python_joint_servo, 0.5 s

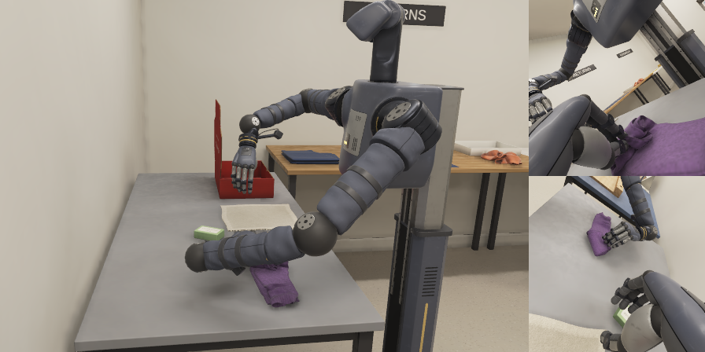R joints 51 87 -67 124 108 -50 -50, 367 -280 153, 0 0 -100, 26 97 0, 40, tips 15 19 124, 21 74 125, 4 75 126, -13 75 121, -28 76 110. L joints 47 18 -72 56 131 -100 -112, 370 29 37, -55 -44 -71, 56 44 -71, 0, tips 16 -40 124, 22 -52 126, 5 -49 126, -12 -48 122, -28 -50 109. Torso joints 733. Base. Camera 581 1211 586, -17 -95 -25, -99 17 3
right.servo_j([0.893, 1.520, -1.174, 2.163, 1.878, -0.880, -0.877])
right.gripper.move(0.040)
right.move_thumb(0.015, 0.019, 0.124)
right.move_index(0.021, 0.074, 0.125)
right.move_middle(0.004, 0.075, 0.126)
right.move_ring(-0.013, 0.075, 0.121)
right.move_little(-0.028, 0.076, 0.110)
left.servo_j([0.817, 0.318, -1.250, 0.977, 2.289, -1.753, -1.959])
left.gripper.move(0.000)
left.move_thumb(0.016, -0.040, 0.124)
left.move_index(0.022, -0.052, 0.126)
left.move_middle(0.005, -0.049, 0.126)
left.move_ring(-0.012, -0.048, 0.122)
left.move_little(-0.028, -0.050, 0.109)
torso.move(0.733)
base.move(0.000, 0.000, 0.000)

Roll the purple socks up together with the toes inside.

right.servo_j([0.893, 1.518, -1.174, 2.163, 1.877, -0.880, -0.876])
right.move_middle(0.004, 0.075, 0.125)
right.move_little(-0.028, 0.076, 0.109)
left.servo_j([0.845, 0.327, -1.234, 0.962, 2.301, -1.790, -1.945])
left.gripper.move(0.035)
left.move_thumb(0.015, -0.023, 0.124)
left.move_index(0.021, -0.071, 0.125)
left.move_middle(0.004, -0.070, 0.125)
left.move_ring(-0.013, -0.070, 0.122)
left.move_little(-0.028, -0.072, 0.110)
